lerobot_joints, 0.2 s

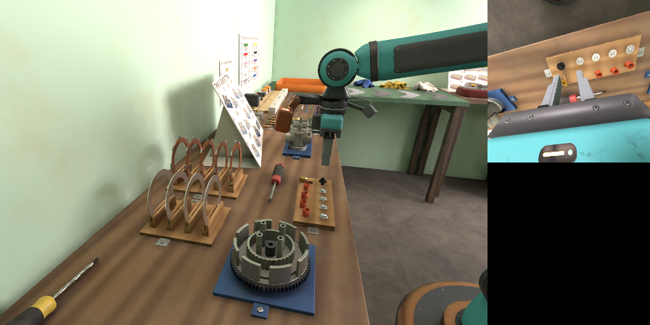R joints -2 -8 109 0 79 -4, 575 23 92, 0 0 -100, -12 99 0, 30. Camera 532 744 371, 32 -86 -39, -93 -36 1
{"j1.pos": -2.5, "j2.pos": -7.6, "j3.pos": 108.6, "j4.pos": 0.3, "j5.pos": 78.9, "j6.pos": -4.3, "grip.pos": 27}

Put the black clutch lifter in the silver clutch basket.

{"j1.pos": -0.1, "j2.pos": -7.3, "j3.pos": 111.3, "j4.pos": 0.3, "j5.pos": 76.0, "j6.pos": -7.2, "grip.pos": 27}
